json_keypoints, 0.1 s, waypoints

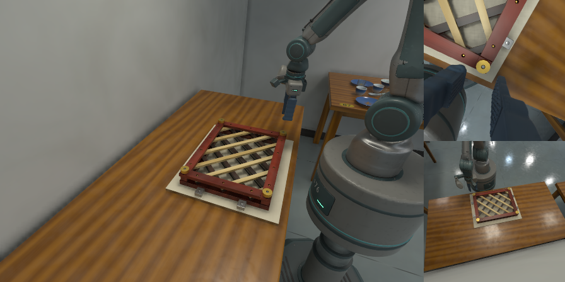R 241 -255 158, -3 -9 -100, -20 -98 9, 39. Base. Camera 571 570 576, -3 -83 -56, -100 3 2
{"arm": {"points": [244.2, -244.8, 277.4, 246.9, -226.5, 155.2, 235.1, -284.1, 160.6]}, "base": [0.0, 0.0, 0.000]}

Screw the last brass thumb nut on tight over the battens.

{"arm": {"points": [244.3, -245.2, 283.2, 247.0, -227.1, 161.0, 235.4, -284.8, 166.5]}, "base": [0.2, 1.1, 0.000]}
